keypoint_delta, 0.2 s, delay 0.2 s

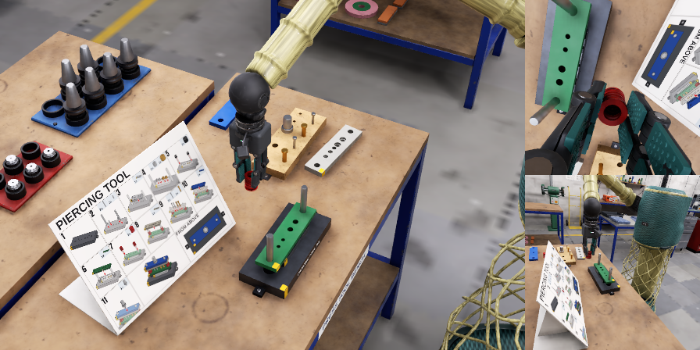R -28 1175 1259, 0 100 0, -88 0 48, 26. Base. Camera 1387, 0 68 73, 100 0 0

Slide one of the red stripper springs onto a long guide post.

R531492401491500504508500495 B500500500
